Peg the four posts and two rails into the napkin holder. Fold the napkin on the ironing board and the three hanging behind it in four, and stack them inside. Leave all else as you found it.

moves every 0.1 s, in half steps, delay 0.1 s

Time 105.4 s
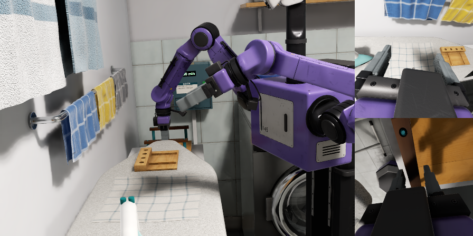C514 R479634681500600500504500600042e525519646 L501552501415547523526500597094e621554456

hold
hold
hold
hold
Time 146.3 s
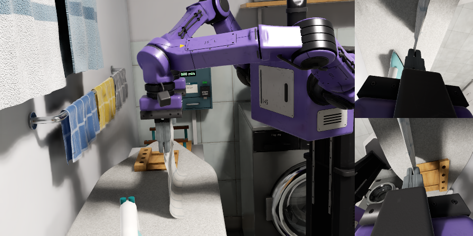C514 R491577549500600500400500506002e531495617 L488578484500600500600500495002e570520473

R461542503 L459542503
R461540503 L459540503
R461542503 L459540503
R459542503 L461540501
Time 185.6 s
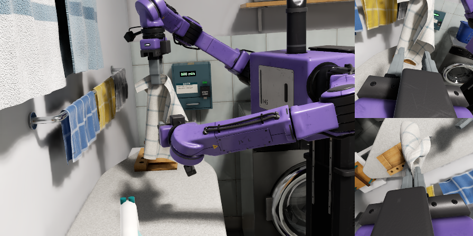C514 R482547555500600500466501406006e508513632 L491572522479504598598500521040e583553456

hold
hold
hold
hold
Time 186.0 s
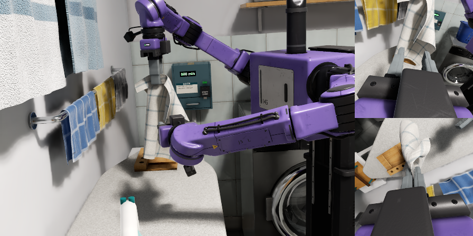C514 R482547555500600500466501406006e508513632 L490572522479504598598500521040e583553456

hold
hold
hold
hold
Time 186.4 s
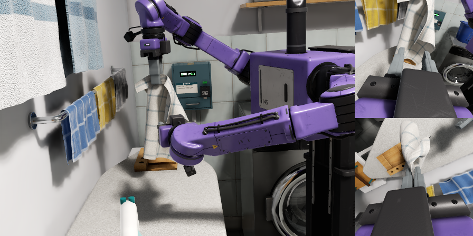C514 R482547555500600500466501406006e508513632 L490572522479504598598500521040e583553456

hold
hold
hold
hold
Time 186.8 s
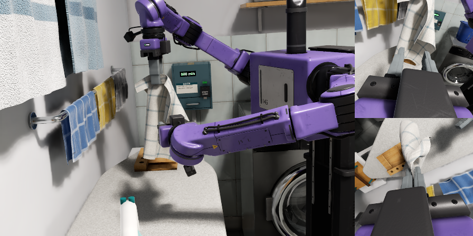C514 R482547555500600500466501406006e508513632 L490572522479504598598500521040e583553456

hold
hold
hold
hold
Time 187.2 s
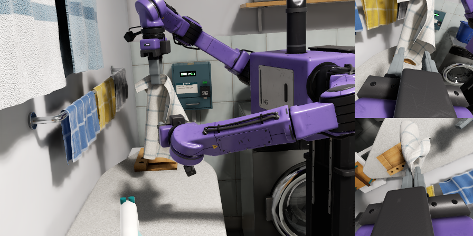C514 R482547555500600500466501406006e508513632 L490572522479504598598500521040e583553456

hold
hold
hold
hold
hold
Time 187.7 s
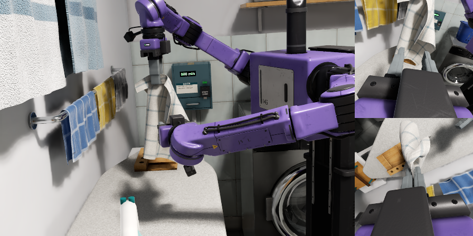C514 R482547555500600500466501406006e508513632 L490572522479504598598500521040e583553456

hold
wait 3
L494500523500500500484
L486498546
L482496564502502501500
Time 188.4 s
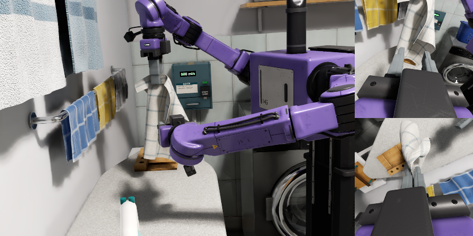C514 R482547555500600500466501406006e508513632 L490572523479504598598500521029e583553456

L480496563
L485498556
L489500545
L492504535
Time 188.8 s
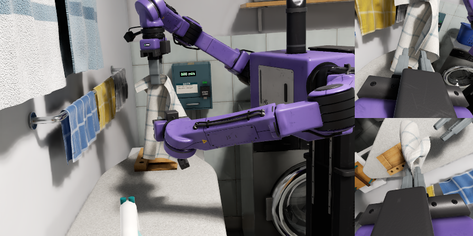C514 R482547555500600500466501406006e508513632 L487571535480503598598500520024e577553459

L495504534
L495504534
L493502533
L494502523
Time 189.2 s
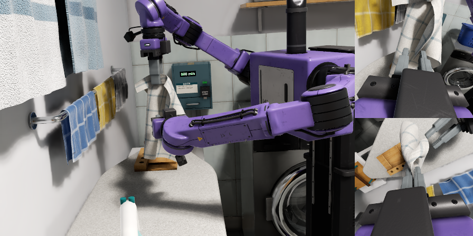C514 R482547555500600501466501406006e508513632 L485571541480503598598500520024e574553460

hold
hold
hold
hold
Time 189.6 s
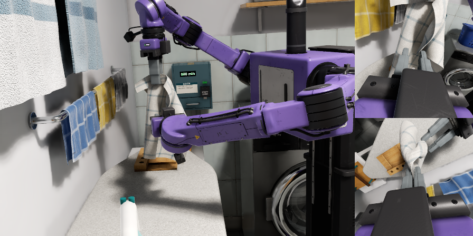C514 R482547555500600500466501406006e508513632 L485571544480503598598500520024e573553461

hold
hold
hold
hold
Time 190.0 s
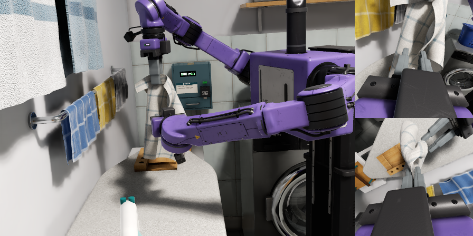C514 R482547555500600500466501406006e508513632 L485571544480503598598500520024e573553461

hold
hold
hold
hold
